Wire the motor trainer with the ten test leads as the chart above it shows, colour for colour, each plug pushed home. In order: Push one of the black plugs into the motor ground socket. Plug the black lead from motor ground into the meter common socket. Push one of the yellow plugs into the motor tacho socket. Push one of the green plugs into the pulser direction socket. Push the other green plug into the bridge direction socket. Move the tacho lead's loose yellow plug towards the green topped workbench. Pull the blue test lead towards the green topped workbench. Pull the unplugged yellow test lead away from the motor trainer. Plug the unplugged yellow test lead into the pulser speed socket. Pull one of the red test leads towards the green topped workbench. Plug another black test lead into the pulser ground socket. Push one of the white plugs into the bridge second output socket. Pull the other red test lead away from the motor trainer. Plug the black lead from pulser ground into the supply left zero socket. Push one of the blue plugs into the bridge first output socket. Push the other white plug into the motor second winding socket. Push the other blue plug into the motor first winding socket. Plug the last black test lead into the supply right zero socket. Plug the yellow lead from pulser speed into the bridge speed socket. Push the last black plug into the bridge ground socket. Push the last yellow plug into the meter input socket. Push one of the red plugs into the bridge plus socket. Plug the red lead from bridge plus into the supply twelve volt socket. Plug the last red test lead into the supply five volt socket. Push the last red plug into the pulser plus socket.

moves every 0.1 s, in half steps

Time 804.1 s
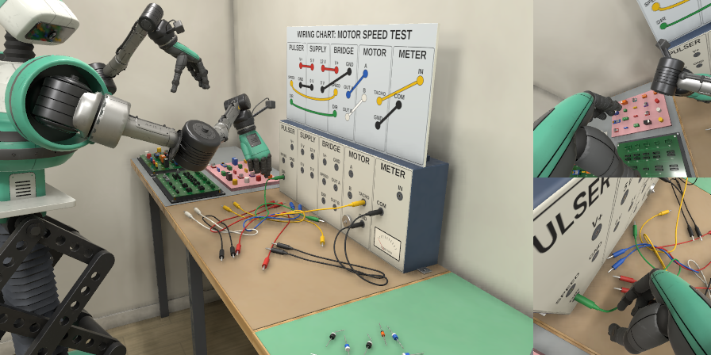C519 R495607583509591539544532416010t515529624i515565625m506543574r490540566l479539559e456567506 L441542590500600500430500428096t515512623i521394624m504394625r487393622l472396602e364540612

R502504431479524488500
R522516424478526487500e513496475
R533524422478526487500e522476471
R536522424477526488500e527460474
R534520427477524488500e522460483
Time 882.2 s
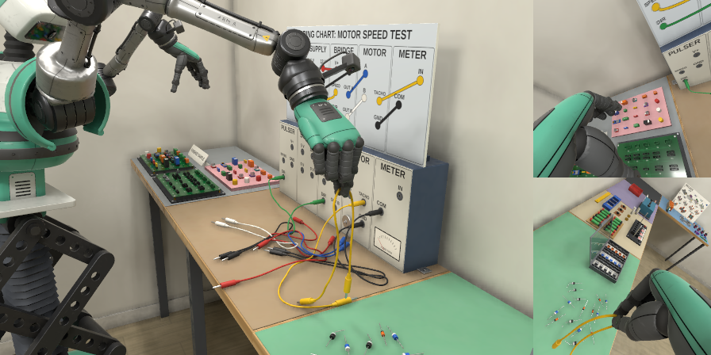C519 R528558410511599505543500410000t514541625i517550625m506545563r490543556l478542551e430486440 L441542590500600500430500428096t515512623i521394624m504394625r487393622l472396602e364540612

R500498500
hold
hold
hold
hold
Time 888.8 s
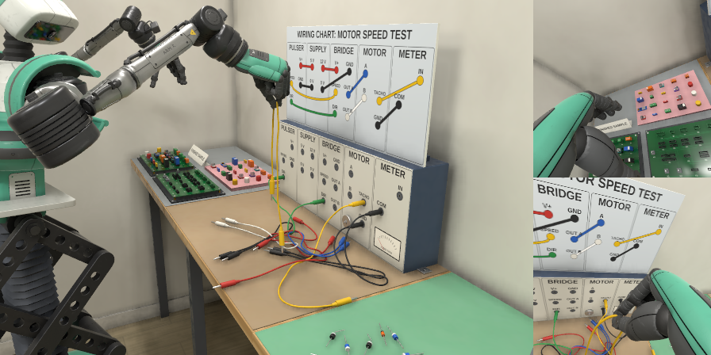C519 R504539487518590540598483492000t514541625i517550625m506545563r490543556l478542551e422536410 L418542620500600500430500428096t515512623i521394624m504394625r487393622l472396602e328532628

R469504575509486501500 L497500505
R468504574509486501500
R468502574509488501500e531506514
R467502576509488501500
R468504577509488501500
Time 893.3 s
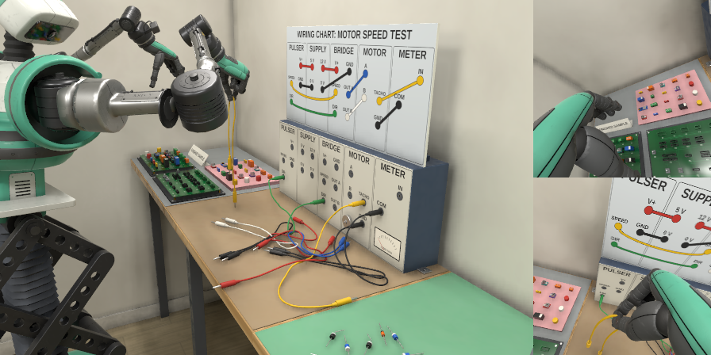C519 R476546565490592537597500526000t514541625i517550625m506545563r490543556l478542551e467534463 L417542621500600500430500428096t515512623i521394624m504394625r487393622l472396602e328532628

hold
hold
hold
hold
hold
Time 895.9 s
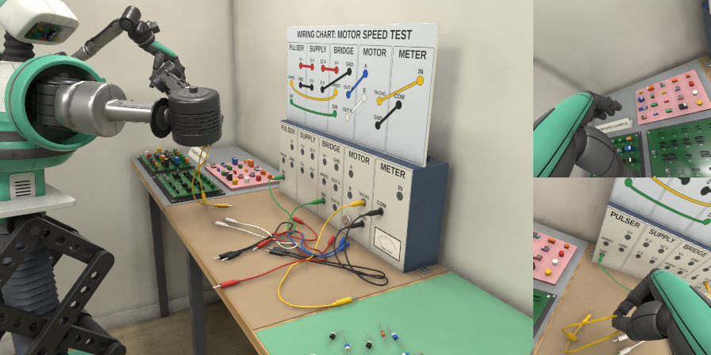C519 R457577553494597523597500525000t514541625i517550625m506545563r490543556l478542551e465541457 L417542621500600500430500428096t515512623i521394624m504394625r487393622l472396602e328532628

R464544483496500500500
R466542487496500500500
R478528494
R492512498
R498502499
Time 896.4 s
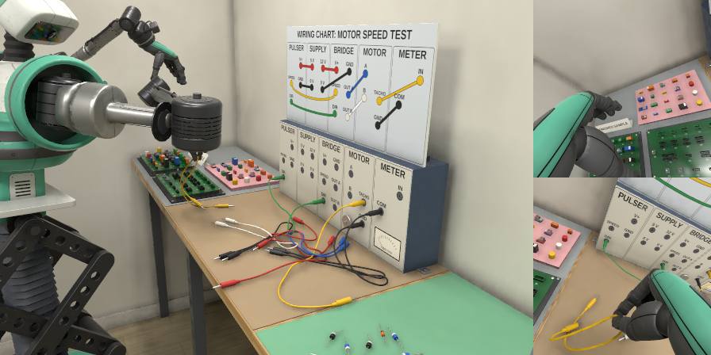C519 R451586551495598520597500525000t514541625i517550625m506545563r490543556l478542551e465544458 L417542621500600500430500428096t515512623i521394624m504394625r487393622l472396602e328532628

hold
hold
hold
hold
hold
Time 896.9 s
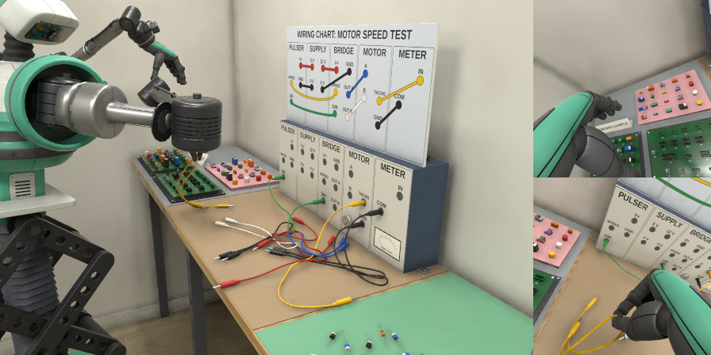C519 R451586551494598520597500525000t514541625i517550625m506545563r490543556l478542551e465544458 L417542621500600500430500428096t515512623i521394624m504394625r487393622l472396602e328532628

hold
R503514490497512501500
R504530481496526500500
R504540474496534500500
R505542473496536500500e503514518
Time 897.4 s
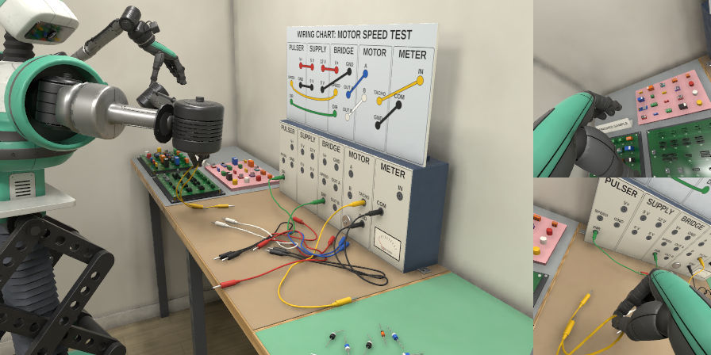C519 R452591547497598518599501511000t514541625i517550625m506545563r490543556l478542551e466546460 L417542621500600500430500428096t515512623i521394624m504394625r487393622l472396602e328532628

R505544473496536500500e503514518
R505542473496536500500
R506542471496536500500
R504542470496536500500
R502544466496534500500
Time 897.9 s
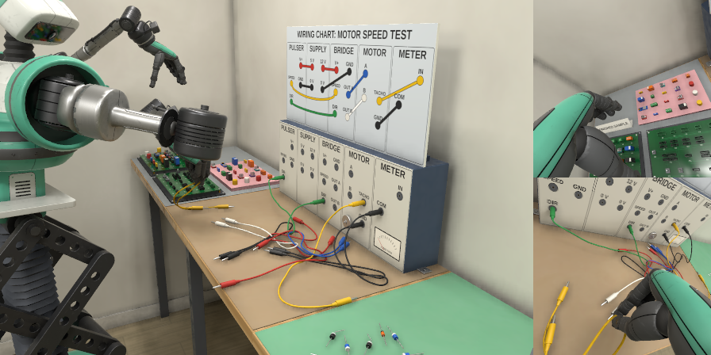C519 R453601541502599516598501482000t514541625i517550625m506545563r490543556l478542551e466551463 L417542621500600500430500428096t515512623i521394624m504394625r487393622l472396602e328532628

R499542462496530500500
R498540461497528501500
R496540460497528501500
R495540457497526501500
R495540457497526501500
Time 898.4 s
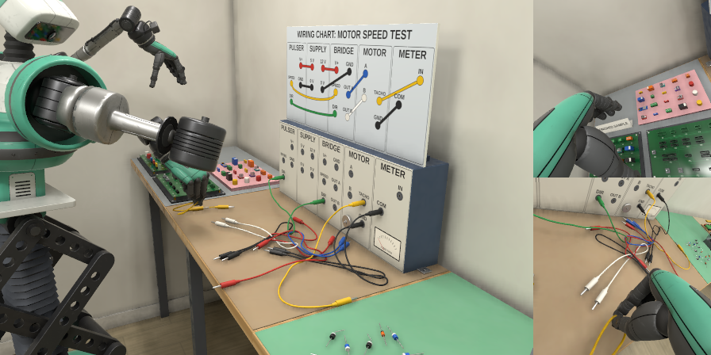C519 R453613530506599512589500455000t514541625i517550625m506545563r490543556l478542551e464556462 L417542621500600500430500428096t515512623i521394624m504394625r487393622l472396602e328532628

R497540459497526501500
R496538460497526501500e496506488
R496534463499524502500
R497528470499520502500
R498518480499512502500
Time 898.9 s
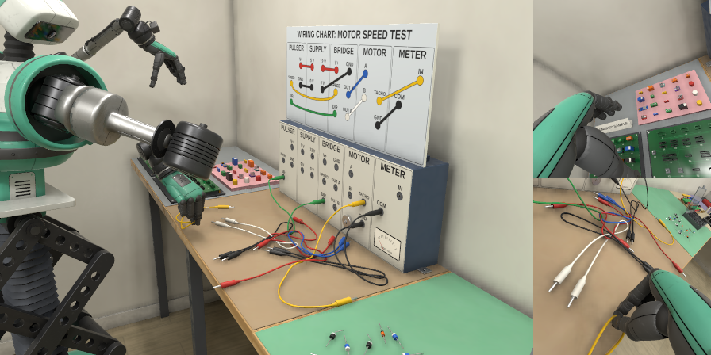C519 R452622520507599509578500437000t514541625i517550625m506545563r490543556l478542551e463558458 L417542621500600500430500428096t515512623i521394624m504394625r487393622l472396602e328532628

hold
hold
R499500502
R501500498
R515494490497500501500
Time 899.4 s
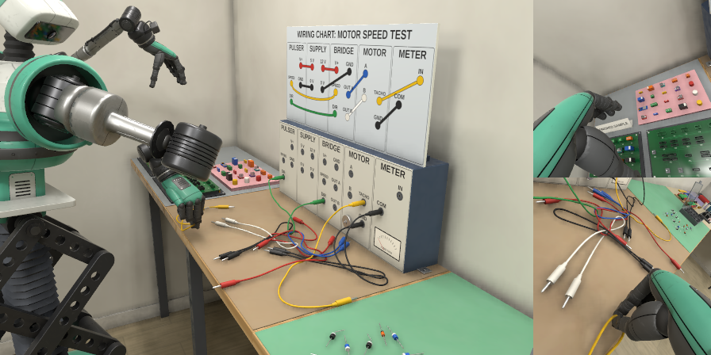C519 R452623519507599508576500435000t514541625i517550625m506545563r490543556l478542551e463558458 L417542621500600500430500428096t515512623i521394624m504394625r487393622l472396602e328532628

R532488482495500501500
R541486478493500503500
R545486476495500504500
R545484476495500504500
R543486475495500504500
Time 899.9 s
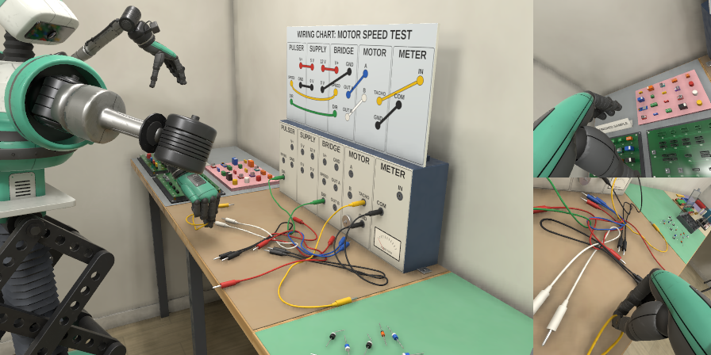C519 R461620513504600504576500435000t514541625i517550625m506545563r490543556l478542551e461552450 L417542621500600500430500428096t515512623i521394624m504394625r487393622l472396602e328532628

R539490470
R538492464497500501500
R534494462
R532496461
R531496463499498497500
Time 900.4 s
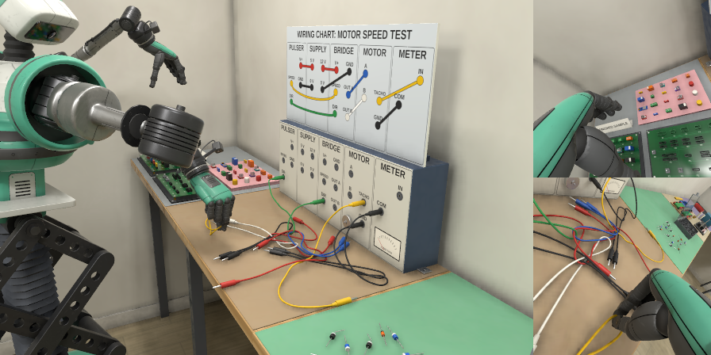C519 R472618504503600502576499435000t514541625i517550625m506545563r490543556l478542551e457546440 L417542621500600500430500428096t515512623i521394624m504394625r487393622l472396602e328532628

R529496466
R518498478
hold
hold
hold
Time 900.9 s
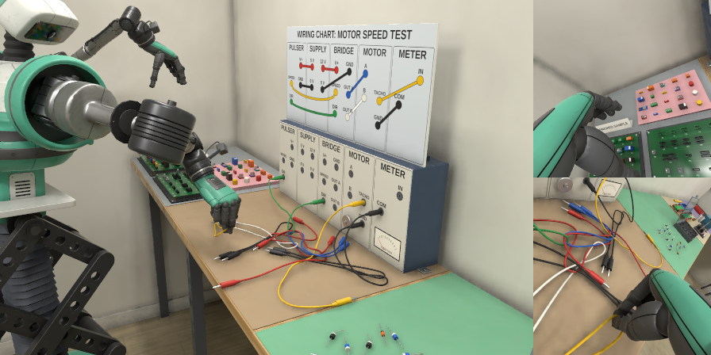C519 R475617500504600502577498436000t514541625i517550625m506545563r490543556l478542551e454543435 L417542621500600500430500428096t515512623i521394624m504394625r487393622l472396602e328532628

R500508500
R500518500t502514495i502488495m500500502r500500502l500499501
R500520500t501501498i500501499m500499507r500499504l501497503
R500514500t501491499i499511500m500499507r500498508l501498507
R498502499t501489500i498513500m500500506r500499505l501499505
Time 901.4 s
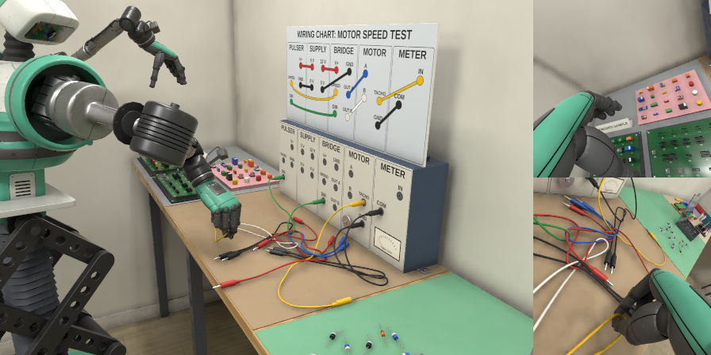C519 R475621500504600502577498436000t514540624i517553625m506544569r490541560l478539554e455545436 L417542621500600500430500428096t515512623i521394624m504394625r487393622l472396602e328532628

R498490499t501489500i499512500m500500505l500500503
R500472500t500495500i499505500m500499504r500500502l500500502
R500460504t500499500m500500502
R502458527m500500501r500500502
R505464554r500500502l501500501
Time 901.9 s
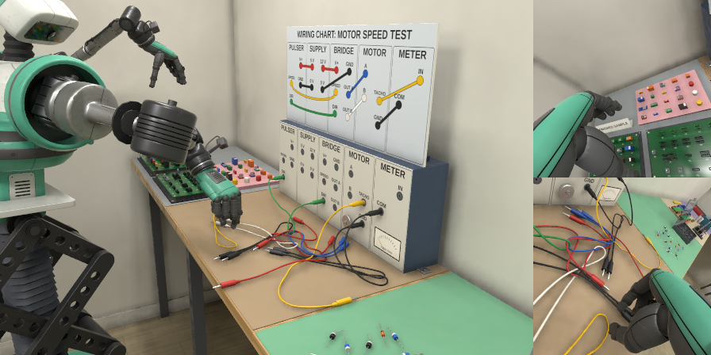C519 R475613503504600502577498436008t515531624i515563625m507544574r490541565l478539559e455544436 L417542620500600500430500428096t515512623i521394624m504394625r487393622l472396602e328532628

R502470578500494500500i500499500
R495476590500486500500r500499501e538522569
R482488596503476499500e534520576
R470498601505468499500
R462504603505462499500
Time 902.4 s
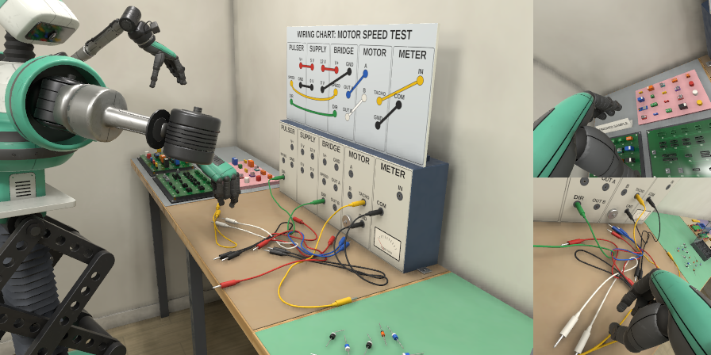C519 R471610527503600505587499451007t515531624i515563625m507544574r490540566l479539559e463550454 L417542621500600500430500428096t515512623i521394624m504394625r487393622l472396602e328532628

R462506603505460499500
R465508602505460499500
R465508602505460499500e508516572
R466506596505464499500e506510569
R469510584504468500500
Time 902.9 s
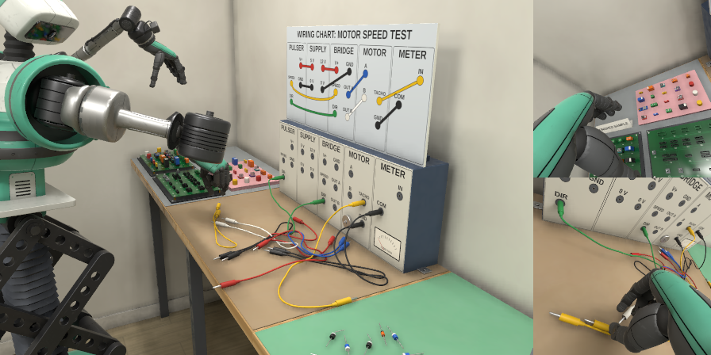C519 R462612553502600509599499483007t515531624i515563625m507544574r490540566l479539559e466555473 L417542621500600500430500428096t515512623i521394624m504394625r487393622l472396602e328532628

R479528555504476500500
R491542527504484500500
R497534505
hold
hold
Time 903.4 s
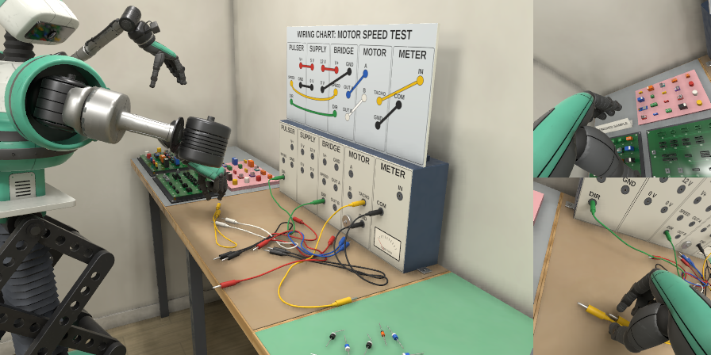C519 R460618558501599511600500493007t515531624i515563625m507544574r490540566l479539559e466558477 L418542620500600500430500428096t515512623i521394624m504394625r487393622l472396602e328532628

R500500500
R501502503
R506512513500498500500
R510524522500496500500
R509532520
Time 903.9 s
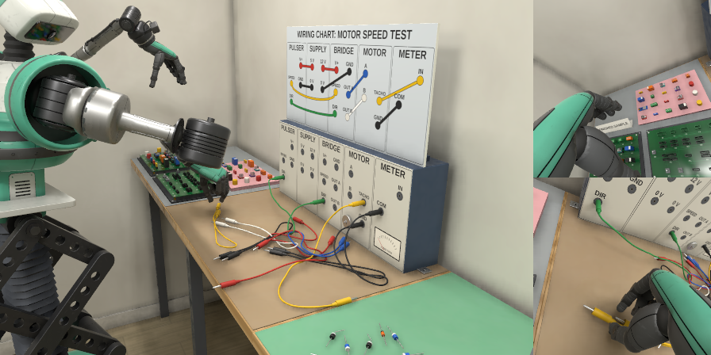C519 R462622561501599511600500494007t515531624i515563625m507544574r490540566l479539559e465559479 L417542621500600500430500428096t515512623i521394624m504394625r487393622l472396602e328532628

R504534512500496500500
R502530504
R500524500
hold
hold
Rt500503499i500498499
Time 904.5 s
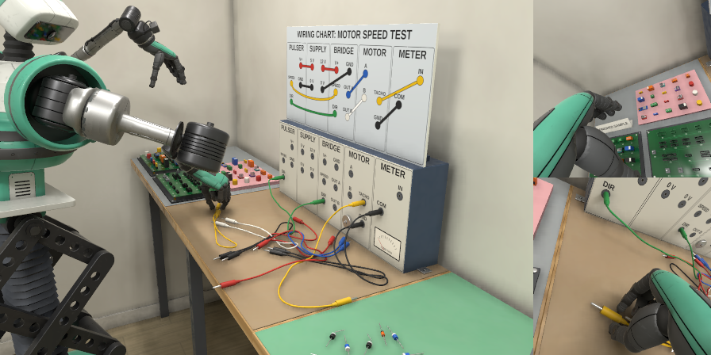C519 R462627562501599511600500496007t515531624i515563625m507544574r490540566l479539559e465562480 L417542620500600500430500428096t515512623i521394624m504394625r487393622l472396602e328532628

Rt501508498i501493498m500500498r500501498l500500499
Rt501512497i502489497m500500497r500500497l500500497
R500502500t501509498i501493498m500500497
Rt500504499i500498499m500500497r500500497
Ri500497499m500500497r500500497l501501498
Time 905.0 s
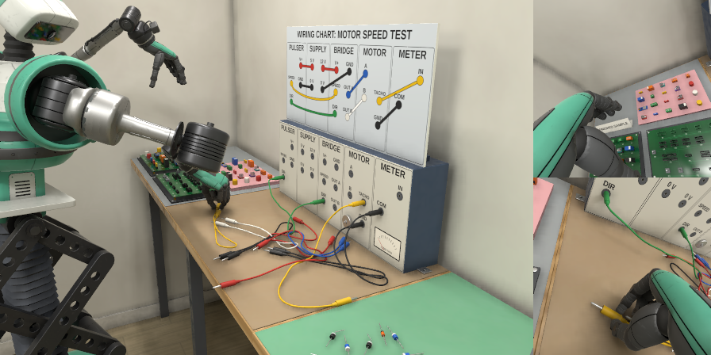C519 R462627562501599511600500495000t515535623i516558624m507544571r490540563l479539556e465562480 L417542621500600500430500428096t515512623i521394624m504394625r487393622l472396602e328532628

Rm500500497l501501498
Rm500500497r500500497l500501498
Rm500500497l500500498
Rm500500497r500500497l500500498
Rm500500497r499501498l500501498
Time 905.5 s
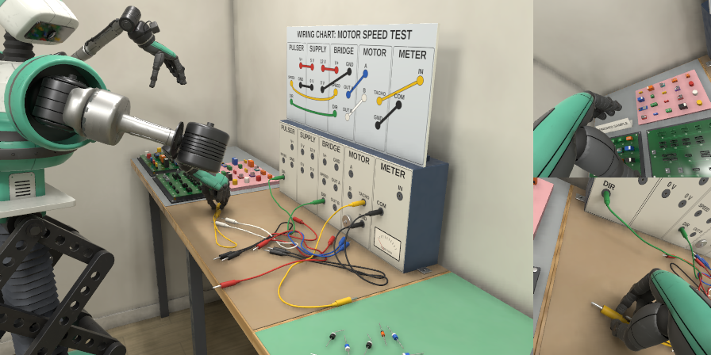C519 R462627562501599511600500495001t515536623i516558624m507544566r491540558l479540553e464562480 L417542621500600500430500428096t515512623i521394624m504394625r487393622l472396602e328532628

hold
hold
Rm500501499r500501499
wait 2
R500500500t501504499i501496499r500501499l500500499e502494504
R500498500t501505499i501495499
Rm500500499r500501499
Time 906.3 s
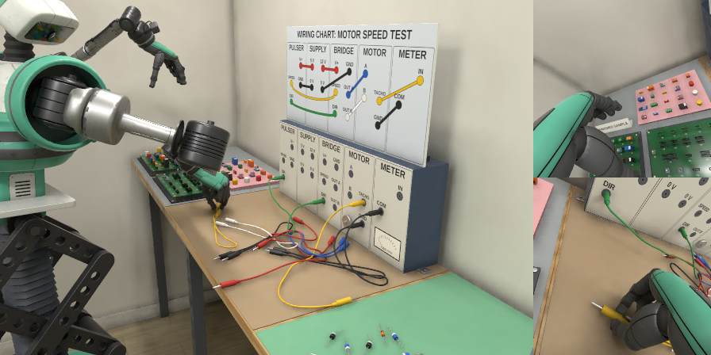C519 R462627562501599511600500495001t516536623i516558624m507545563r490542556l478541551e465561481 L417542621500600500430500428096t515512623i521394624m504394625r487393622l472396602e328532628

R500496500
R500494500t500506498i500494498
R500492500
R500486500
R500480500500502500500i501494498
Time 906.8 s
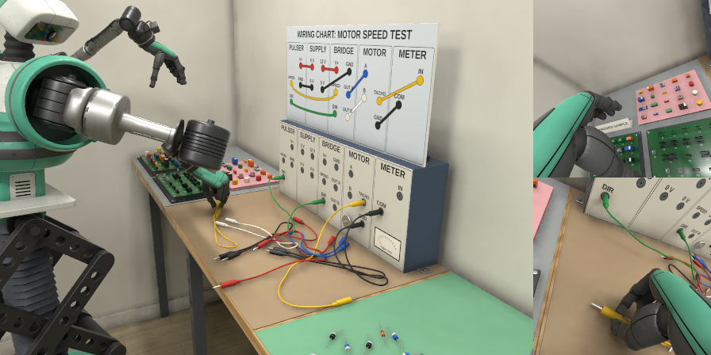C519 R462625562501599511600500495001t515536623i516558624m507545563r490543556l478541551e465561480 L417542621500600500430500428096t515512623i521394624m504394625r487393622l472396602e328532628

R500472500499506502500t501506499
R502464501500512504500
R508460507503522507500
R514464511504530509500
R523470516504534509500
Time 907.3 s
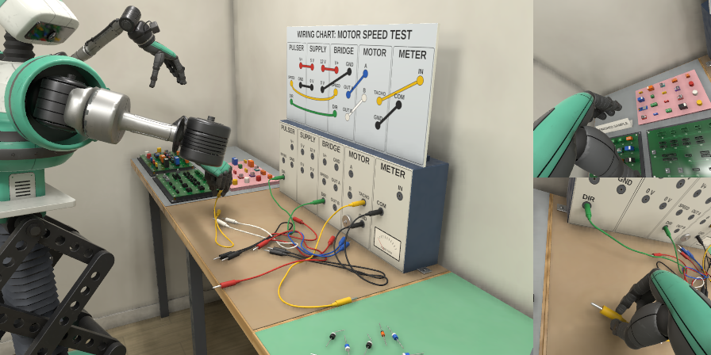C519 R464616564497599513597505478000t515536624i516558624m507545563r490543556l478541551e465559482 L417542621500600500430500428096t515512623i521394624m504394625r487393622l472396602e328532628

R528476519504534509500e500494528
R531480523507534509500e500494528
R531480523507534509500e498496527
R531480523507534509500e496498530
R531478523508536507500
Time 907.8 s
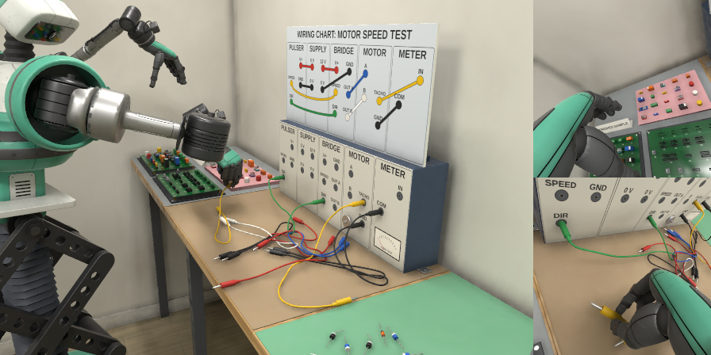C519 R472611570494598519586515451000t515536624i516558624m507545563r490543556l478541551e465558489 L417542621500600500430500428096t515512623i521394624m504394625r487393622l472396602e328532628

R529480522508534507500
R529480522508534507500
R531480523510534506500
R529480522511534504500
R530480520510534503500
